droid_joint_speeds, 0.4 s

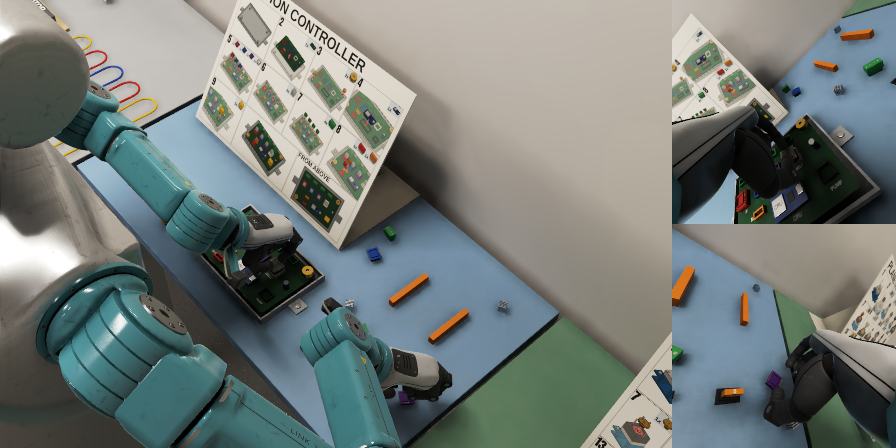R joints 36 56 -71 119 9 -86 105, 399 -302 819, 2 -1 -100, 80 -60 3, 23, tips 16 21 106, 17 73 107, 6 43 75. L joints 49 17 -90 107 3 -90 89, 396 6 827, 6 1 -100, -100 1 -6, 4, tips 17 -33 107, 19 -59 109, 6 -45 63. Torso joints 350. Base. Camera -58 -648 1917, 42 47 -78, 76 -65 1

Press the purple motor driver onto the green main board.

[0.00, 0.00, 0.00, -0.01, 0.00, 0.00, 0.00, 0.77, 0.000, 0.000, 0.000, 0.000, 0.000, 0.000, 0.000, 0.000, 0.000, 0.01, -0.01, 0.01, -0.04, 0.01, 0.03, -0.02, 1.00, 0.000, 0.000, 0.000, 0.000, 0.000, 0.000, 0.000, 0.000, 0.000, 0.000, 0.000, 0.000, 0.000]
